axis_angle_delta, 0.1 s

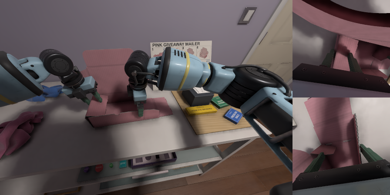R 576 -35 68, 19 1 -98, -98 0 -19, 110. L 616 175 79, 18 -19 -97, 3 -98 19, 44. Base. Head -9 40. Camera 233 -14 393, 76 -12 -64, -16 -99 0

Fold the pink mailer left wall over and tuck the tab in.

right position: -0.2 -0.1 -1.4; rotation: -0.12 0.99 0.05 3.1
left position: 0.1 -0.1 -2.1; rotation: 1.00 0.06 0.00 5.9; gripper: 3.9
base: 0.0 0.0 0.0
head: 0.2 0.0
